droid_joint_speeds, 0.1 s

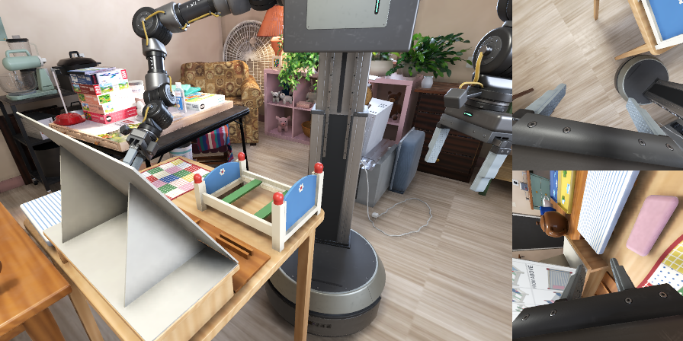R joints 43 74 -108 95 30 -23 -24, 472 -558 117, 80 -7 -59, -58 -31 -75, 46. L joints 95 41 -118 115 -57 -7 97, 473 244 231, 8 -15 -99, -89 -45 0, 110. Torso joints 829. Base. Camera 1055 44 491, -84 -29 -46, -31 95 -3

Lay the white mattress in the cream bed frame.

[-0.30, -0.24, 0.09, -0.42, 0.45, -0.14, 0.56, 0.58, 0.00, 0.00, 0.00, -0.01, 0.00, 0.00, 0.00, 0.00, 0.000, 0.000, 0.000, 0.00]
